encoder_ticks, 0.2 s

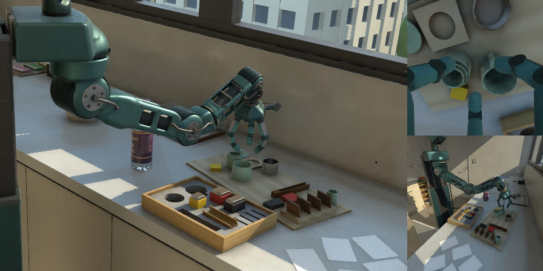R joints -23 60 58 22 -81 147, 643 282 969, 5 2 -100, -52 -85 -4, 53, tips 0 -35 152, 30 17 152, -29 17 152. Torso joints 614. Base. Camera -145 -1353 1663, 34 87 -35, 94 -34 7
1788,2726,2710,2301,1121,3725,53,0,-35,152,30,17,152,-29,17,152,614,0,0,2048

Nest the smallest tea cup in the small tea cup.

1842,2705,2749,2280,1151,3757,56,0,-36,152,31,18,152,-31,18,152,614,0,0,2048
